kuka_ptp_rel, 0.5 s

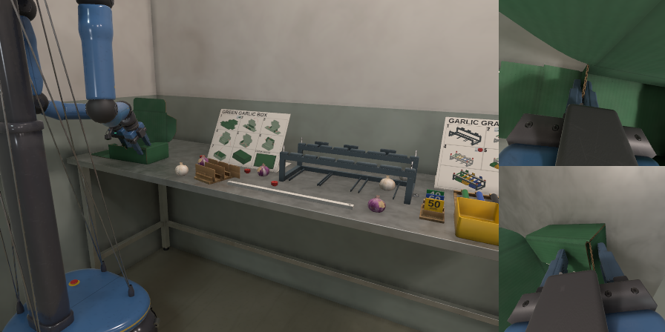R joints -37 -16 106 -18 -66 128, 394 -58 77, 50 2 -87, -86 -4 -50, 55. L joints -11 -6 91 -8 -57 16, 494 161 41, 48 2 -88, 4 -100 0, 6. Torso joints 821. Base. Camera -747 -1230 435, 85 45 -27, 47 -88 1

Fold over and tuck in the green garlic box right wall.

R: PTP_REL {A1 10.44, A2 16.05, A3 -9.37, A4 17.89, A5 -32.99, A6 -17.97}
R: GRIP(60.0)
L: GRIP(0.0)
